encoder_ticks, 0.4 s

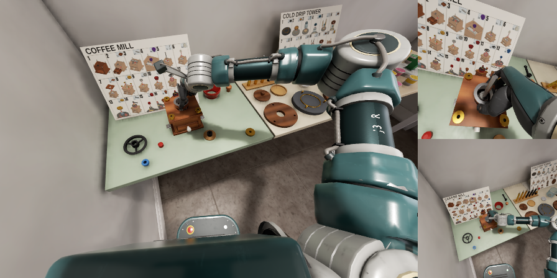R joints 101 28 -104 106 59 -56 98, 569 75 133, 0 36 -93, 100 0 0, 36, tips 16 11 125, 15 80 125, 6 45 63, -10 43 56, -22 42 51. Torso joints 575. Base. Camera 124 -7 522, 54 -4 -84, -7 -100 0
3202,2365,860,3250,2719,1413,3167,36,16,11,125,15,80,125,6,45,63,-10,43,56,-22,42,51,575,0,0,2048

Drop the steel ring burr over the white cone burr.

3196,2363,859,3251,2711,1412,3173,21,18,33,122,17,60,122,6,45,63,-11,42,56,-22,42,51,575,0,0,2048
